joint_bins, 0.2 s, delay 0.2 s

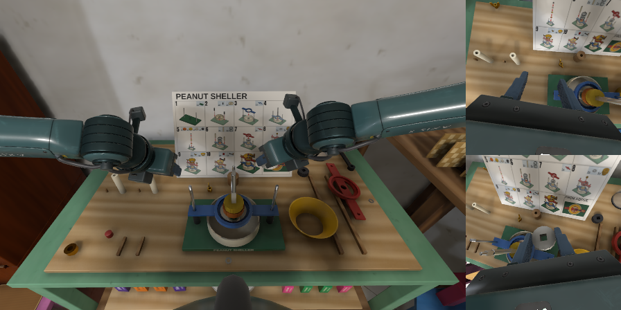R joints 117 39 -121 121 -117 48 69, 490 -90 224, 56 27 -78, 45 -90 2, 43. L joints 110 50 -115 127 -121 66 77, 470 170 204, 56 -5 -83, -14 -99 -3, 60. Torso joints 372. Base. Head 0 40. Camera 114 0 549, 77 0 -64, 0 -100 0

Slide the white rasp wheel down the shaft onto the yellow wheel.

137 98 141 130 134 161 178 94 120 138 120 105 140 101 83 140 129 128 128 128 128 128
